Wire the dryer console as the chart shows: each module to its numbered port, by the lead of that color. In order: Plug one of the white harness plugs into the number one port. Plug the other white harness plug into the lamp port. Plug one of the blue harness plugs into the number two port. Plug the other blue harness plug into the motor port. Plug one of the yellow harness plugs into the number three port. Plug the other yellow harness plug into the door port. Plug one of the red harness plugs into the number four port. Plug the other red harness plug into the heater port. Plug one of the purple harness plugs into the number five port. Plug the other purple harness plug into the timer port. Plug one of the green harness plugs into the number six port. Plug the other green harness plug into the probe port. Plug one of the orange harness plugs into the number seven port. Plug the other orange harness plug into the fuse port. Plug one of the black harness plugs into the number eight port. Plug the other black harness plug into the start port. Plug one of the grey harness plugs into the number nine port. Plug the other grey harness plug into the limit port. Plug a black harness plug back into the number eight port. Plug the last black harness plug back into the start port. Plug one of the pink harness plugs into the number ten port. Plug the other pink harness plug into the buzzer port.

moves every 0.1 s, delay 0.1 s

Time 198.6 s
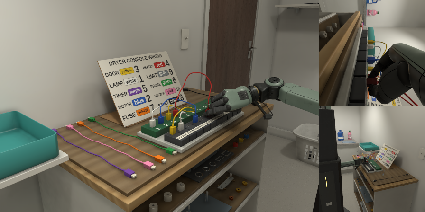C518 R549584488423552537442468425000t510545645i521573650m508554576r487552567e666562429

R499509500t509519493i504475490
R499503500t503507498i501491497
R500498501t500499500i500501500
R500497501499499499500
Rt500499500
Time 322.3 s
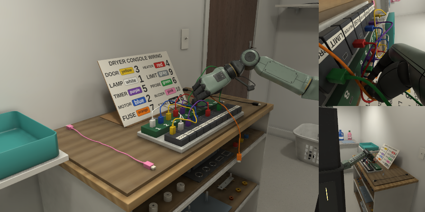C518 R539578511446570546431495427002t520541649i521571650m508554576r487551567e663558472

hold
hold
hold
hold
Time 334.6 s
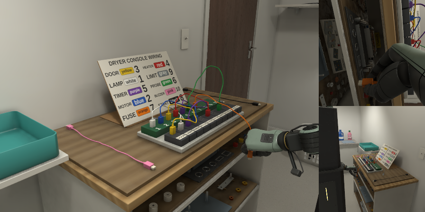C518 R588617475504571570407477528002t519541648i522571650m508554576r487552567e694562461

R494453496490488498500
R494449495491485500500
R493446495492482502500
R490443496494479503500
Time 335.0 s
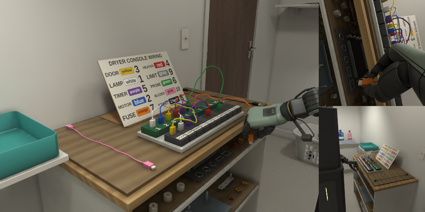C518 R585597472494582558402483513002t519541648i522571650m508554576r487552567e701561463

R486441496497477505500
R479445499501477508500
R472450503504478509500
R464454507507480510500
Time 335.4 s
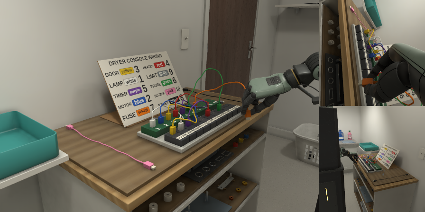C518 R578572470470583547405476481002t519541648i522571650m508554576r487552567e703561461

R458459509509481512500
R457470511510481511500
R461482511511482510500
R466500511510484507500
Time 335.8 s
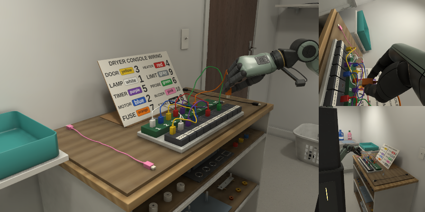C518 R560554473444570544420467450002t519541648i522571650m508554576r487552567e690562459

R471518511509486504500
R478533511506489501500
R483540509504492498500
R488540507502495496500
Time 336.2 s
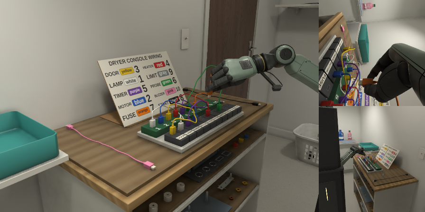C518 R546558478430560539435469431002t519541648i522571650m508554576r487552567e682562461

R491533505500497496500
R495525502499498496500
R498518501499499497500
R499510500500500498500
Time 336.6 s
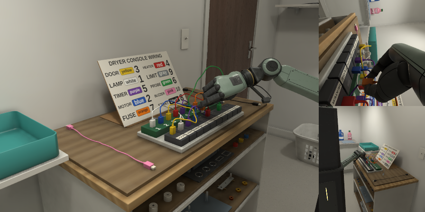C518 R542573480432564536437474427002t519541648i522571650m508554576r487552567e678561462

R499505500
R500502500500500499500
hold
hold
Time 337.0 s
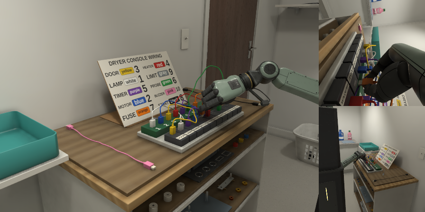C518 R541576480433565536437475427002t519541648i522571650m508554576r487552567e678561462

hold
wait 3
R500502499500502502500
R500504499501503503500
R500504499
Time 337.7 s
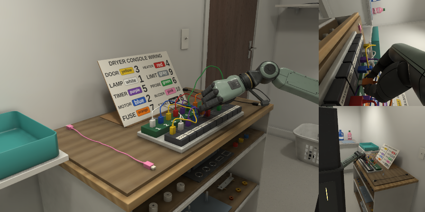C518 R541576480433564536436474428002t519541648i522571650m508554576r487552567e678561462

R500504500
R500504500500501500500
R500505500
R500505500498502502500
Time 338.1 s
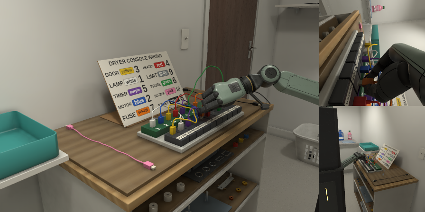C518 R541578480433563538435474429002t519541648i522571650m508554576r487552567e680561461

R500505500497502503500
hold
hold
hold
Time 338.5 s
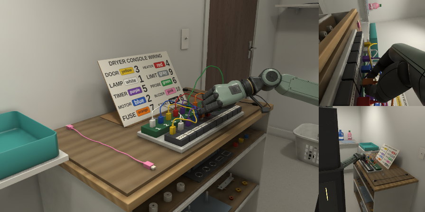C518 R541579480432562538434470431002t517541648i522571650m508554576r487552567e681562461

R500504500499500501500
R500505500
R500506500499501502500
R500507500498501502500
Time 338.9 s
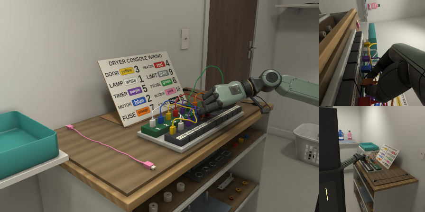C518 R541580480431562538435469431002t517541648i522571650m508554576r487552567e681562461

R501508500497501502500
R500509500497502502500
Rt509533487
Rt509532487
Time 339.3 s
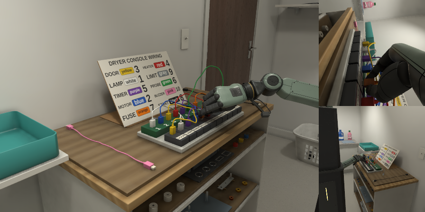C518 R541581480429560537434463434001t514543647i523571650m508554576r487552567e683562461

hold
hold
R499506500500500500500
R499507500
R500509500500500501500
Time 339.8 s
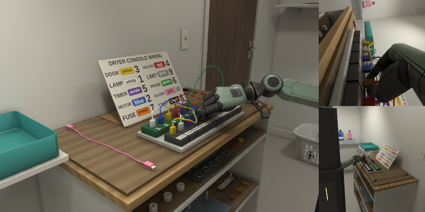C518 R541581480429560537434463435000t513543647i523571650m508554576r487552567e684562460

R500511501499500501500
R499513501498499501500
R499514501497499502500
R499516501496500502500
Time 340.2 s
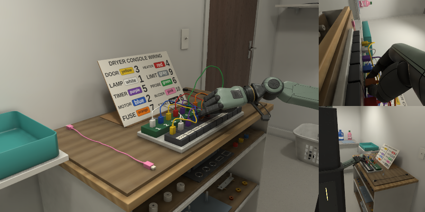C518 R542582480427558536436459435000t510545646i522572650m508554576r487552567e684562460

R499517501497500501500
R499515501498499500500
hold
hold
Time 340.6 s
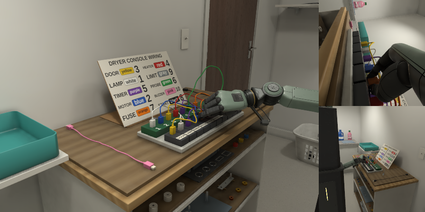C518 R542584480424556534438453437000t506548645i523573650m508554576r487552567e685562460

hold
R500504501500500499500t515522492i504468486m500500501r500500501
R501499501500500500500t513509498i502481493m500499506r500498505
R500499501t509494502i499498498m500498509r500498506
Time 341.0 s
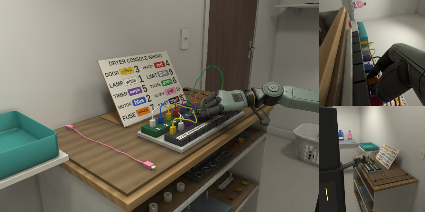C518 R542584480424556534438453438000t507548645i523573651m508554576r487552567e685562460

R500499500501499499500t508489503i498504500m500500508r500497509
R500498500503497497500t510489503m500500507r500498508
R499495500506496495500t512490503i498504500m500499504r500499506
R499492500510495491500t512490503i498502500m500500504
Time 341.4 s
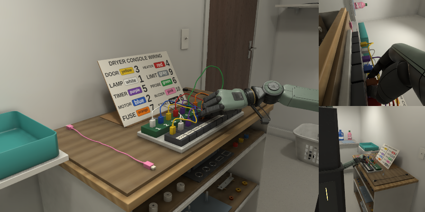C518 R542583480425556534438456435004t513541647i522576650m508553586r487548577e685562460

R498490499513494487500t509491502
R498489499514496484500t506493501i500499500
R498488499514499484500i500499500
R498488500512501487500t498497500
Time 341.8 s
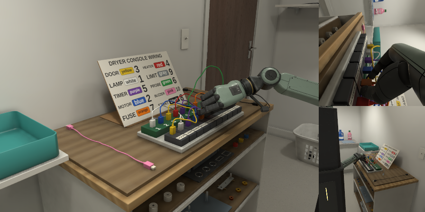C518 R542579480433562540437480425012t526533649i520577650m508553590r487548580e679561462

R498491500508502490500t496498500
R499495500504501494500t495501500
Rt495502500
Rt496504500
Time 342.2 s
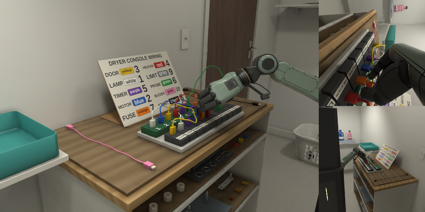C518 R541576480443566549434500425014t523532649i521576650m508553590r487548580e672560462

R500500499
hold
hold
Rt500504500i501497500
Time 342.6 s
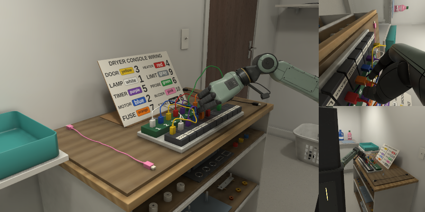C518 R541575480443566549434500424010t520536649i521576650m508553590r487548580e672560462

Rt500506500i501495500
Rt500506500i501495500
Rt500506500i500495500
Rt500506500i500495500
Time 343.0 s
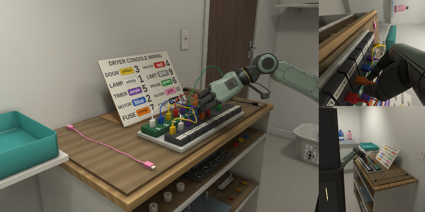C518 R541576480443566549435500424002t520541649i522571650m508553590r487548580e672560462

Rt500506500i500495500
Rt500506500i501494500
Rt500502499i500498499
Rt501515495i502485495m500500498r500500498
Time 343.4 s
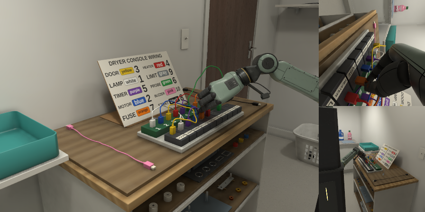C518 R541575480443566549435500424000t520546650i522567651m508553590r487548580e672560462

Rt503528489i505473489m500499496r500500496
Rt504537483i507464482
Rm500500496r500500496
Rm500500496r500500497
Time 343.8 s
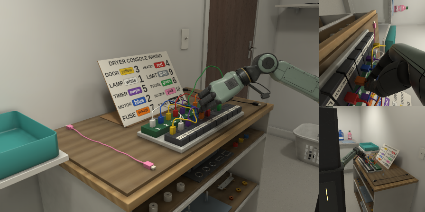C518 R541575480443566549435500424000t520548649i522565651m508552586r487548576e672560462

Rm500500496r500500497
Rm500500496r500501497
Rm500500496r500501497
Rm500500496r500501497
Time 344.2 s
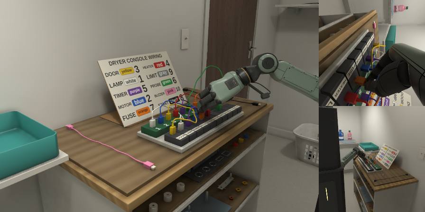C518 R541575480443566549435500424000t520548649i522565651m508552581r487549572e672560462

R500502500m500500497r500501497
R499503500499500500500m500501497
R499505501498500501500r500501498
R500507501498500502500m500501499r499502499
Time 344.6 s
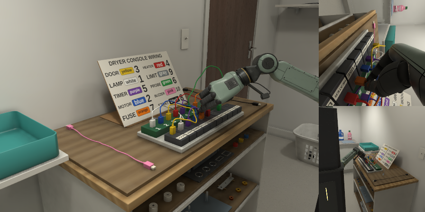C518 R541575480443566548435499424000t520548649i522565651m508553577r487550568e672560462

R500509500498500501500
R500511500497500501500
R500513501497500501500
R501515501497500501500
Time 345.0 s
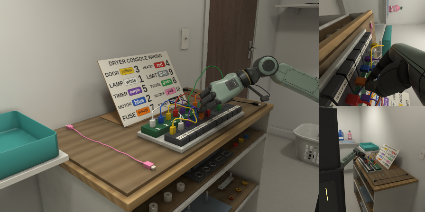C518 R541576480440565546435493425000t517549649i522566651m508554576r486552568e673561462

R501514501498500501500
R500513502t508529487i506470486
Rt508524490i505475489m500500501r500499501
Rt507519493i503480492m500500502r501499502
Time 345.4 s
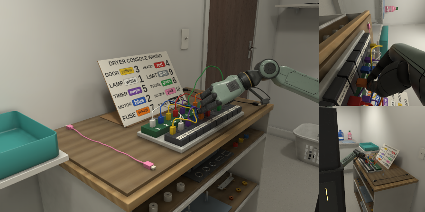C518 R541577479438564545435489425000t514550648i522565651m508554576r486552568e675561462

Rt507514496i503485495m500499503r501499503
Rt506512497i502487496m500499504r500499503
hold
Rt507514495i503484494m500500502r500499502
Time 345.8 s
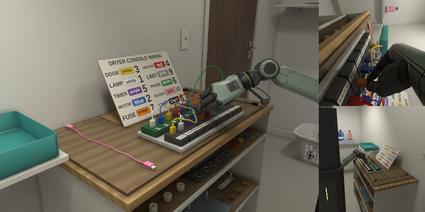C518 R541577479438564545435489425000t514549649i522567651m508553581r486550571e675561462

R500513503t507515495i503482494
R501514503500500499500t507516494m500500501
R503515503499500500500t507517494i504480493
R502516503499500500500t507518494i504479492
R501517503t507519493i504478491m500500499
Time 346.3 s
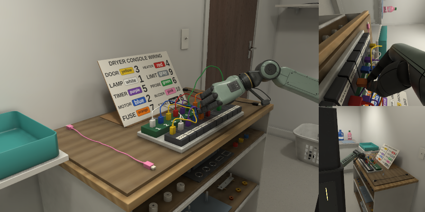C518 R541577479436563544435487425000t515550648i522567651m508553582r487550573e677561462

R501517503
R501517503500500497500t506520492i503476490r500500499
Rt506521492i503474490m500500499
hold
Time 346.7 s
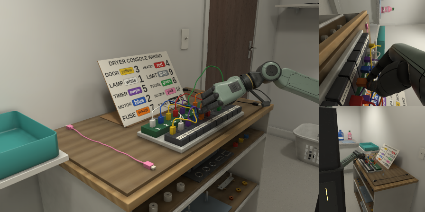C518 R542577480435562543436485425000t515551648i523567651m508553581r487550572e678561462

R500514502t507521492r500501499
R499506501t506512495i503483493m500500502r500500502
R499498501t505496499i499503499m500500507r500499506
R499498501t504485501i498510499m500500509r500498508
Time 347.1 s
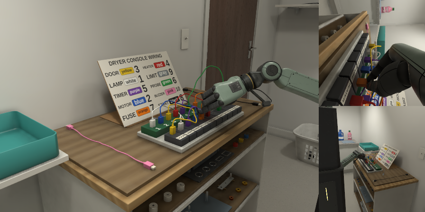C518 R542577479436563543435486425000t515551648i522567651m508553581r487550572e678561462

Rt504485501i498511499
R501498500t502488501i499510499
R501498499t501496500i500504500
R501497498i500501501
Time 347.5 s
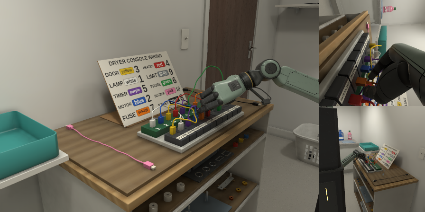C518 R542576480437564544435487425010t519535649i521577650m508553589r487548579e677561462

R503495498500500501500t500501500
R507489496500499502500i500499500
R511483493499499502500
R514474491498499502500
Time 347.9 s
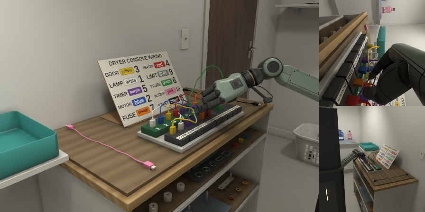C518 R544574479436563543436486425011t520535649i521577650m508553589r487548579e679561461

R515467489496498501500
R513462487494497500500
R510461485493496498500
R504468482493495496500
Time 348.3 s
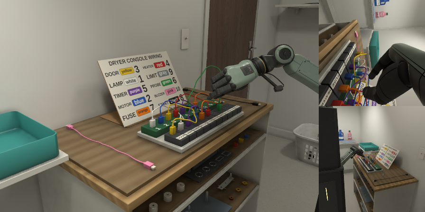C518 R550560473433564538438481424011t520535649i521577650m508553589r487548579e681562461

R499478481494495495500
R494488484496496495500
R493495488497497496500
R496499493
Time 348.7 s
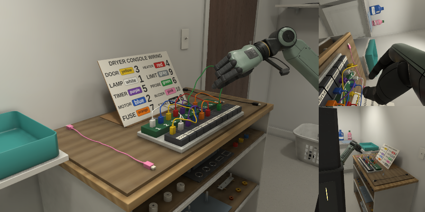C518 R550549465435571528442478421011t520535649i521577650m508553589r487548579e672560462

R499499498499499499500
hold
hold
hold
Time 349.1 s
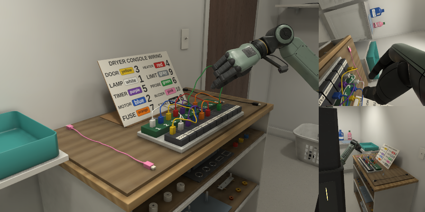C518 R549549464436573525443478421011t520535649i521577650m508553589r487548579e669560463

B495500500
B488500499
B480500499
B472500498
